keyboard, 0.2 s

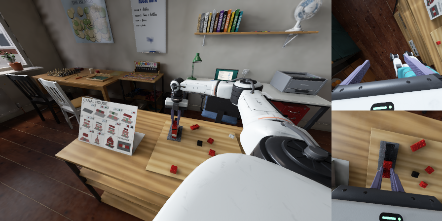R 63 462 567, 0 100 0, 98 0 -22, 25. L -386 104 -96, 0 100 0, 65 0 76, 128. Base. Head -49 33. Camera 598, 0 55 84, 100 0 0

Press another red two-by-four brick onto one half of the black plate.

R> f7 x25
